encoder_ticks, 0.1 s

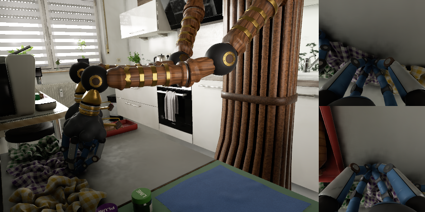R joints -34 37 50 70 -27 -91 -59, 777 -172 779, 6 -1 -100, 68 73 4, 5, tips 0 -12 179, 12 0 179, 0 13 179, -13 0 179. L joints -17 39 -4 53 5 -73 -25, 852 -33 779, 26 -16 -95, -67 68 -30, 3, tips 0 10 177, 11 -2 178, -1 -13 179, -13 -1 180. Torso joints 434. Base. Camera 1007 630 1100, -58 -79 -22, -80 60 -5
1664,2467,2615,2841,1745,1015,1373,5,0,-12,179,12,0,179,0,13,179,-13,0,179,1852,2486,2006,2651,2105,1213,1767,3,0,10,177,11,-2,178,-1,-13,179,-13,-1,180,434,0,0,2048

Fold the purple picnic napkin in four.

1659,2461,2619,2847,1752,1009,1373,3,0,-11,179,12,-2,180,0,11,178,-12,0,179,1853,2469,2004,2674,2101,1194,1769,7,0,15,180,11,2,178,0,-12,179,-12,0,179,433,0,0,2048
